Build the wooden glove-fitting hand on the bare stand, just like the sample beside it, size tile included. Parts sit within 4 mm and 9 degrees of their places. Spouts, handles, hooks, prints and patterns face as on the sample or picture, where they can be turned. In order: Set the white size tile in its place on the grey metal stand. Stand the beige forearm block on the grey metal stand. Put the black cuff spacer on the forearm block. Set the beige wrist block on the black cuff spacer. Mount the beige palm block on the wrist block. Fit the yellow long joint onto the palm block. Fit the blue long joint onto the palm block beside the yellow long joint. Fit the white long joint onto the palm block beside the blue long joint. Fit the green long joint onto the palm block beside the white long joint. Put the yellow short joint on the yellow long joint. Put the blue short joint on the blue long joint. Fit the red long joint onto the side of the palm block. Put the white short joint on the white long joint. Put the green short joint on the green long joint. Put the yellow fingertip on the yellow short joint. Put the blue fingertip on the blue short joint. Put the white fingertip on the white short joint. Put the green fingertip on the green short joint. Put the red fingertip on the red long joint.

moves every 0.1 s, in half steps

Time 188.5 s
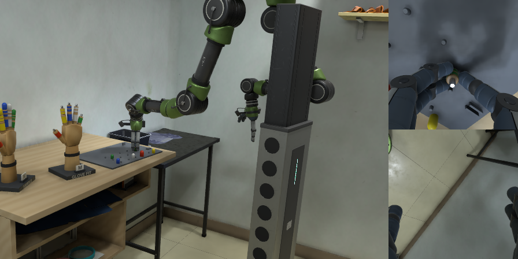C513 R576608735496587549466452581126t500425646i512574647m488574647e642547671 L437634712500600500494500600007t500514646i512492648m488490647e503563639

L501496497t500494496i500505497m500505497
L501484497t500489494i500507495m500507496
L500464496t500489495i500508496m500508496
L493434483499494503500
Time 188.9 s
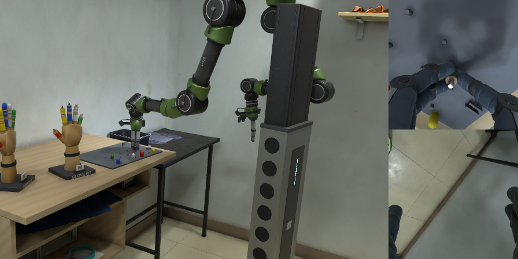C513 R576608735496587549466452581126t500425646i512574647m488574647e642547671 L437632712500600500494500600004t500512644i512493646m488490646e503563639

L484410468499488503500t500491497
L473394446496476506500m500508497
L462388425495466509500
L452388412494456511500
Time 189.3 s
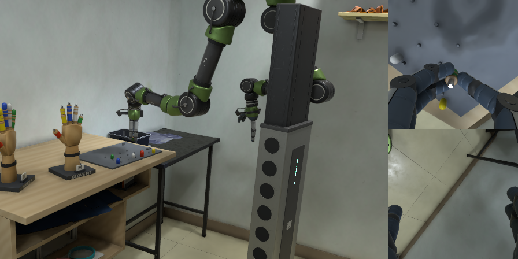C513 R576608735496587549466452581126t500425646i512574647m488574647e642547671 L434618706497600499484501599004t500512644i512493646m488490646e505564635

L447390401493452514500
L443396396493450514500
L441400392493450514500
L441404390493450514500
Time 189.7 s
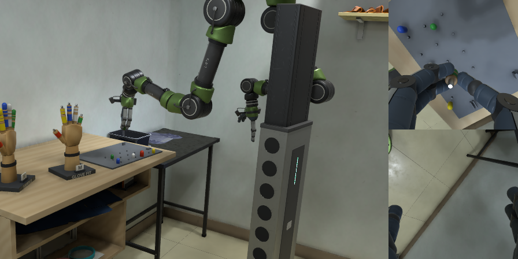C513 R576608735496587549466452581126t500425646i512574647m488574647e642547671 L425602691491599494460502591004t500512644i512493646m488490646e507565631

L438406389490450513500
L437408388490448513500
L437410386491448515500
L437412386493448514500
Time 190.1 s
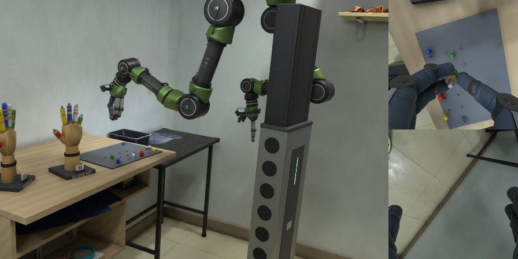C513 R576608735496587549466452581126t500425646i512574647m488574647e642547671 L416590676488599488439502580004t500512644i512493646m488490646e504565630

L436414384493450514500
L433418383493450514500
L432426381490452513500
L431438382492456512500
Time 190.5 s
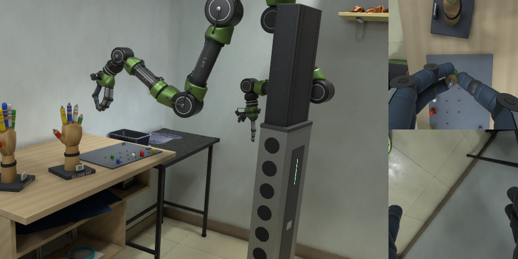C513 R576608735496587549466452581126t500425646i512574647m488574647e642547671 L406577658485597481420499560004t500512644i512493646m488490646e498563629

L435456386493464509500
L446482408495474509500
L461506434
L480514463
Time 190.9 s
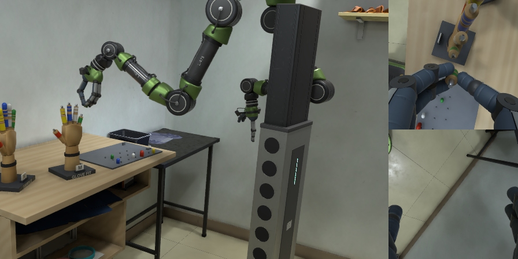C513 R576608735496587549466452581126t500425646i512574647m488574647e642547671 L395571642484596475410497544004t500512644i512493646m488490646e492561627

hold
L500504494
hold
hold
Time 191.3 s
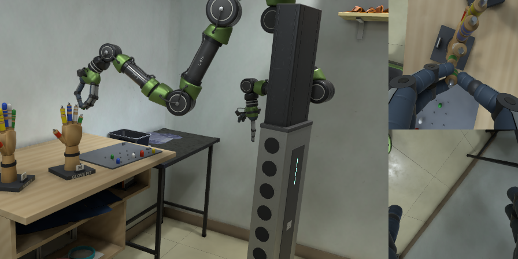C513 R576608735496587549466452581126t500425646i512574647m488574647e642547671 L393573638484595474410496543004t500512644i512493646m488490646e492561627

L502508495498498496500
L501516493500498494500
L499522492
L499520492m500509496
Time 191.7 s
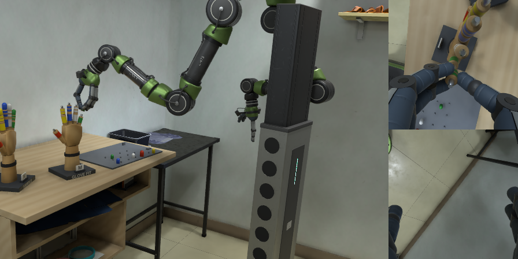C513 R576608735496587549466452581126t500425646i512574647m488574647e642547671 L393575637486596474409498542004t500512644i512493646m488490646e492561627

L500516494
L500512496
L500512496
L498510496
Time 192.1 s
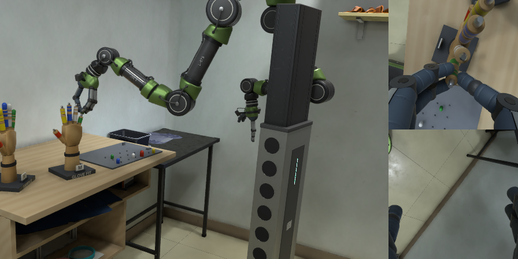C513 R576608735496587549466452581126t500425646i512574647m488574647e642547671 L393577637487596474409499542004t500512644i512493646m488490646e492561626

L499508498
hold
hold
L501502497
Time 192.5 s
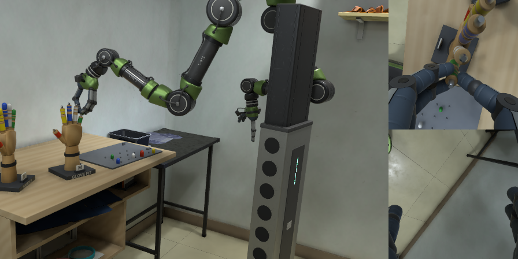C513 R576608735496587549466452581126t500425646i512574647m488574647e642547671 L393578637486596474409499542004t500512644i512493646m488491646e492561626

hold
hold
L501504497
L498508496499500498500
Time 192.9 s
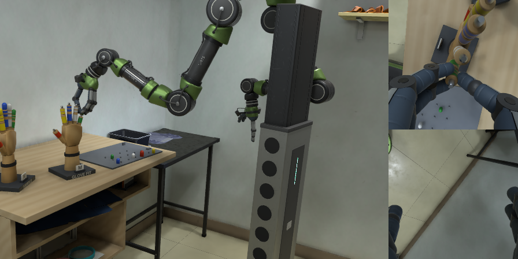C513 R576608735496587549466452581126t500425646i512574647m488574647e642547671 L393578637486596474409499542004t500512644i512493646m488491646e492561626

L498516494
L497522493
L497520493
hold
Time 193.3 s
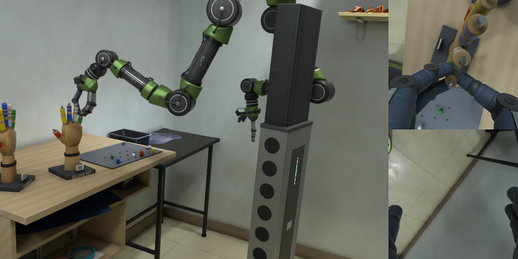C513 R576608735496587549466452581126t500425646i512574647m488574647e642547671 L392580636487596474409499542003t500512644i512493646m488491646e492561626

hold
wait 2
L500510496t500496499i500503499m500505499
L501508497t500501500i500500501m500501500
L502504499t500502500i500499500m500499500
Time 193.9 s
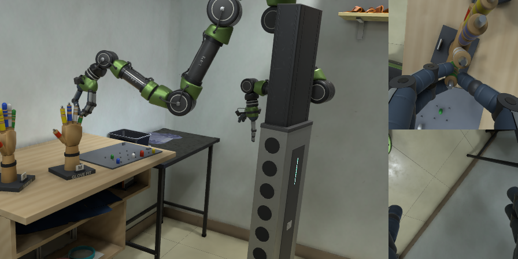C513 R576608735496587549466452581126t500425646i512574647m488574647e642547671 L392580636487596474409499542004t500512644i512492646m488490646e492561626

L503496501t500503500i500497500m500497500
L506480504t500503500i500496500m500496500
L511466511t500508500i500488500m500491500
L526456526500502500500t500514501i500482500m500484500
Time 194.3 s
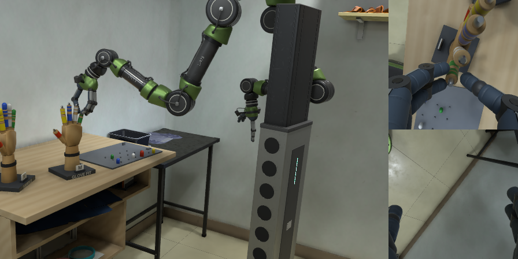C513 R576608735496587549466452581126t500425646i512574647m488574647e642547671 L393578637487596474409500542019t500519644i512484646m488483646e492561626

L545456544502506499500t500511501i500485500m500487500
L566474570505512496500
L585496588507520495500
L596520598508526492500t500501500
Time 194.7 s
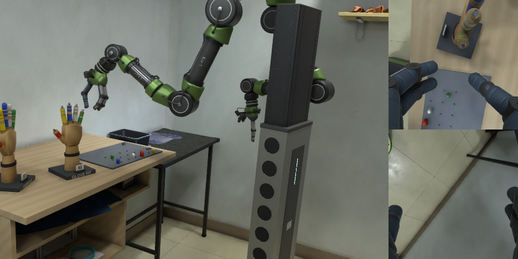C513 R576608735496587549466452581126t500425646i512574647m488574647e642547671 L402574647487596477412500548038t500528645i512472646m488473646e495562628

L599536601508530492500
L598548600509530490500
L596556598509530490500
L596560598511532489500
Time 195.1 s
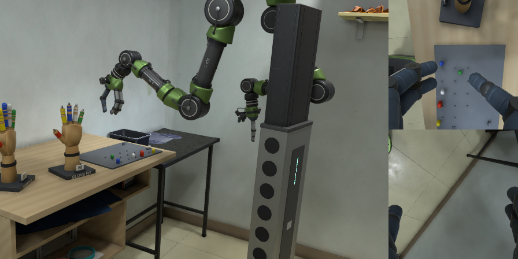C513 R576608735496587549466452581126t500425646i512574647m488574647e642547671 L415580661488598482420502560039t500528645i512472646m488472646e505565628

L595564597511532489500
L595566597511532489500
L592568596511532489500
L592570596509532490500
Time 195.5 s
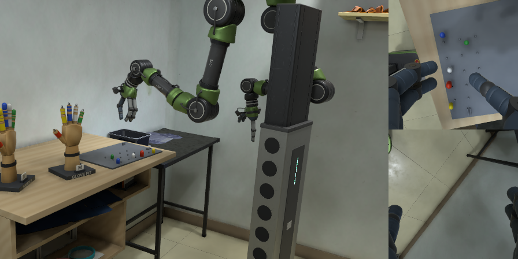C513 R576608735496587549466452581126t500425646i512574647m488574647e642547671 L431592678491599489433502574039t500529645i512472646m488472646e514567627

L592572594509532490500
L592574594509532490500
L591578592511532489500
L588580591511532491500
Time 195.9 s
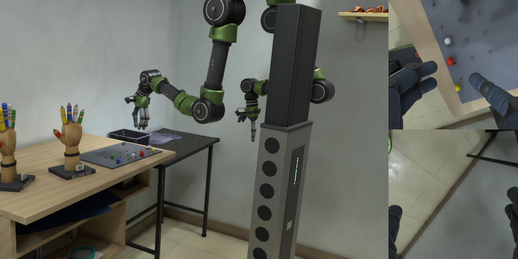C513 R576608735496587549466452581126t500425646i512574647m488574647e642547671 L443602691495600493445503583039t500529645i512472646m488472646e519568625

L585584588511532491500
L580588581509528492500
L572590572508522492500
L552584552507514495500
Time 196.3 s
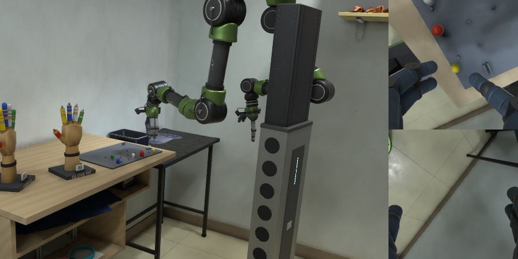C513 R576608735496587549466452581126t500425646i512574647m488574647e642547671 L457617705499600499459501591039t500529645i512472646m488472646e521568625

L534570534
L517546515502504499500
L509524505
hold
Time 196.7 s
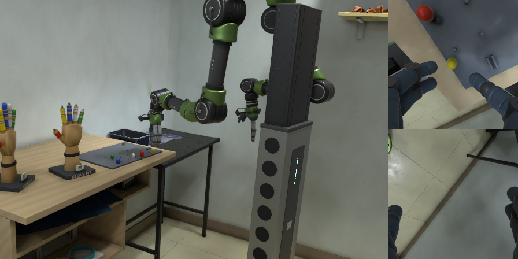C513 R576608735496587549466452581126t500425646i512574647m488574647e642547671 L460624708500600500462500592039t500529645i512472646m488472646e521568625

hold
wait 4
L497500499
hold
hold
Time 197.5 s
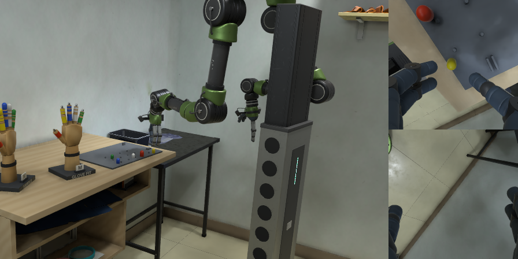C513 R576608735496587549466452581126t500425646i512574647m488574647e642547671 L460625708500600500462500592039t500529645i512472646m488472646e521568625

hold
hold
L501512497t500496500i500505500m500504500
L501524497
L501538497t500496500m500504500
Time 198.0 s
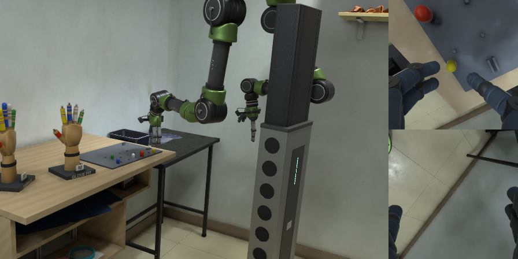C513 R576608735496587549466452581126t500425646i512574647m488574647e642547671 L460627708499600500462500592032t500525645i512476646m488475646e521568625

L502544499502500499500t500496500i500505500m500504500
L500544500t500496500m500504500
L500538500t500496500i500504500m500504500
L500528500500500500500t500496500i500504500m500504500
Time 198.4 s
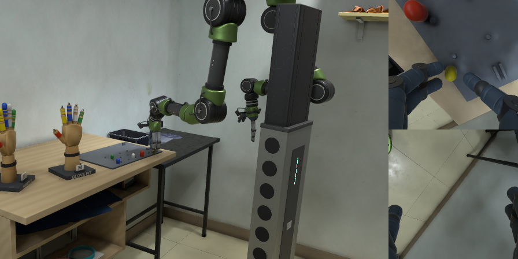C513 R576608735496587549466452581126t500425646i512574647m488574647e642547671 L460633708500600500462500592023t500521645i512481646m488480646e521568625

L501520497t500496500i500504500m500504500
Lt500496500i500504500m500504500
L501506497t500496500i500505500m500504500
Lt500496500m500504500
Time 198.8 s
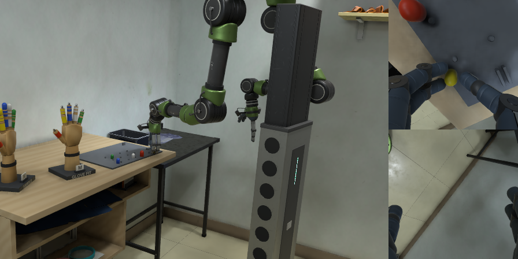C513 R576608735496587549466452581126t500425646i512574647m488574647e642547671 L460635708500600500462500592014t500516645i512486646m488485646e521568626

Lt500496500i500505500m500504500
Lt500496500i500505500m500504500
L502496499t500496500i500505500m500504500
L502484499t500501500i500505500m500499500
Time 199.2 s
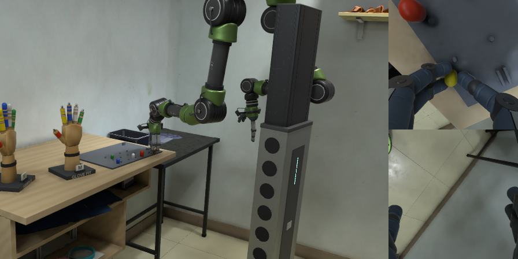C513 R576608735496587549466452581126t500425646i512574647m488574647e642547671 L460635708500600500462500592007t500513646i512490647m488487647e521568626

L498466496i500506500
L487438486t500497499i500502499m500502499
L474416470499498498500t500492498i500504498m500505499
L455400450501496497500t500492497m500506498
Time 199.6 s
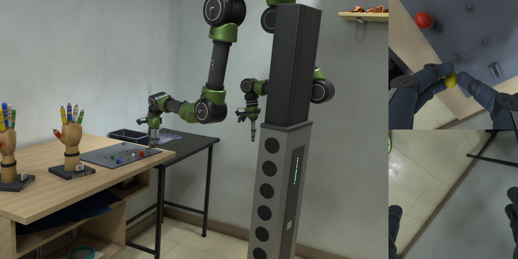C513 R576608735496587549466452581126t500425646i512574647m488574647e642547671 L458628706500600500462500592006t500512645i512492647m488487646e521568625

L442394434500494496500t500492497i500505497m500507498
L429394419502490495500i500506497m500508497
L421398412502488495500t500492497i500506497m500509497
L417402407502488495500t500491496m500510496
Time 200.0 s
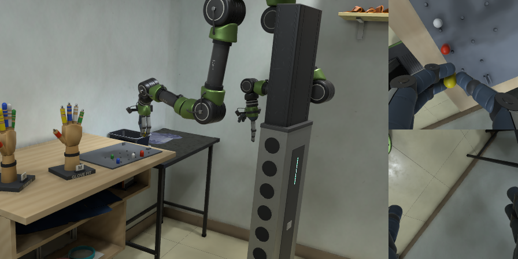C513 R576608735496587549466452581126t500425646i512574647m488574647e642547671 L448612696502600501458500591004t500511645i512494646m488487647e520568624

L415404406501488493500t500490496m500511496
L414408404500488494500i500503499
L412408405500488494500
L413412402500488494500
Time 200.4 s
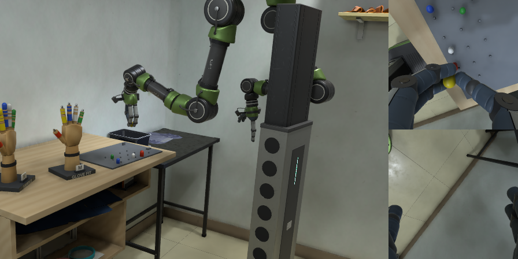C513 R576608735496587549466452581126t500425646i512574647m488574647e642547671 L433596680506600503451501587002t500510645i512495645m488487647e513567626

L412412400501488493500
L412414400501488493500t500495498i500501500m500509496
L410414401502488495500
L410416399500488496500
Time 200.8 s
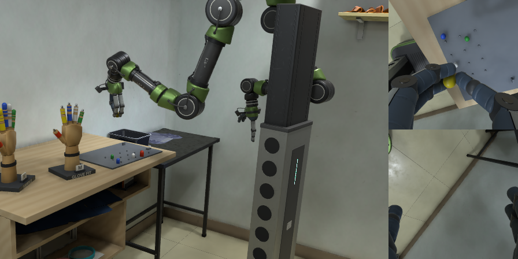C513 R576608735496587549466452581126t500425646i512574647m488574647e642547671 L419583665509599505446501584003t500510645i512495645m488487646e501564626

L410416399500488496500i500501500
L412418398501488493500
L409418397501488493500
L409420397501488493500
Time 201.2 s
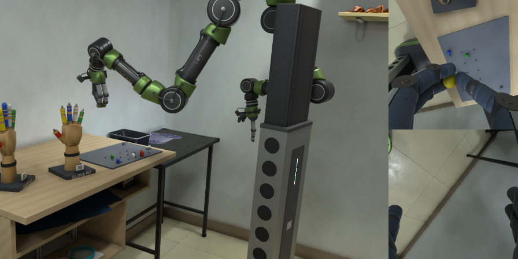C513 R576608735496587549466452581126t500425646i512574647m488574647e642547671 L405571650513599506440503580003t500511645i512495646m488487646e485559624

L408422396502488495500
L408426396502488495500
L407432394500488496500
L405440393500488496500
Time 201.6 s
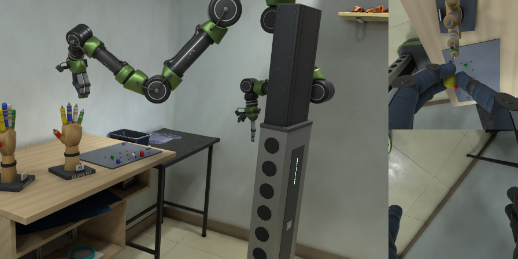C513 R576608735496587549466452581126t500425646i512574647m488574647e642547671 L390560634515598508435504576003t500511645i512495646m488487646e470549618

L407454392500488496500
L416482405500490496500t500494498m500510496
L434512421t500493497m500511496
L460538452t500491496i500502499m500512495
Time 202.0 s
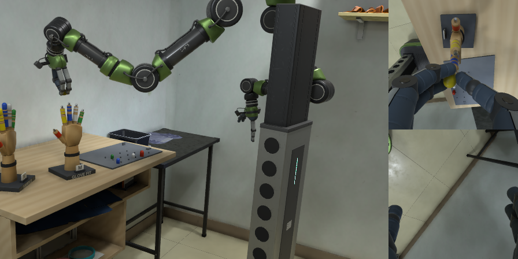C513 R576608735496587549466452581126t500425646i512574647m488574647e642547671 L377558620518598509432505573003t500511645i512495646m488487646e458538611

L481548475
L497540493
Lt500495498i500499500m500510496
hold
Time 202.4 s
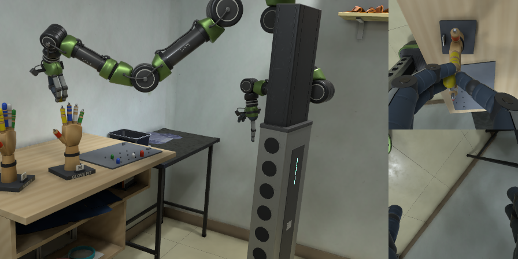C513 R576608735496587549466452581126t500425646i512574647m488574647e642547670 L376564618518598509432505573003t500510645i512494646m488487646e458538610

hold
hold
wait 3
L505496502
L506496504
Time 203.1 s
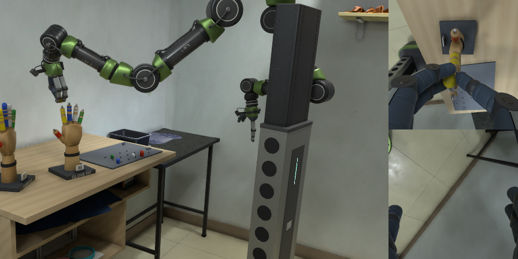C513 R576608735496587549466452581126t500425646i512574647m488574647e642547671 L376564618517598509432505573003t500510645i512494645m488487646e458539610

hold
hold
hold
hold
L503506507491500499500
